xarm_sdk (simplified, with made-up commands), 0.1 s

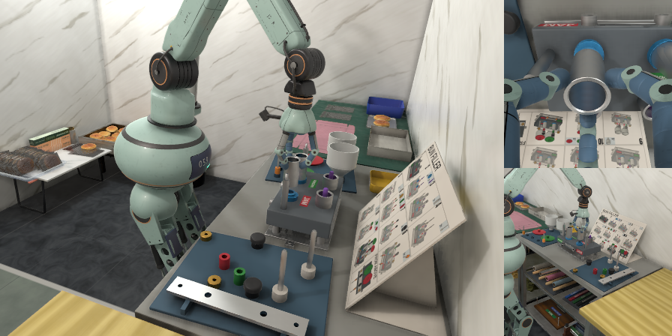R 443 -164 191, -1 0 -100, 51 86 -1, 36, tips 0 -27 146, 23 13 146, -21 12 145. Base. Camera 604 -993 543, -29 87 -41, 94 34 5
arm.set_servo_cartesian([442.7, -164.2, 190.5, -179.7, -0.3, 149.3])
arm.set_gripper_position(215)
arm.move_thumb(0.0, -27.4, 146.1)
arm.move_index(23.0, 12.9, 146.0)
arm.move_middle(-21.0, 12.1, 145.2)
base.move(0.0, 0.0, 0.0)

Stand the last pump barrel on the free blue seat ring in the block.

arm.set_servo_cartesian([442.3, -162.8, 187.1, -179.8, -0.2, 149.4])
arm.set_gripper_position(127)
arm.move_thumb(0.0, -17.5, 142.6)
arm.move_index(11.4, 3.5, 140.8)
arm.move_middle(-12.9, 6.5, 141.3)
base.move(-0.3, -0.1, 0.0)
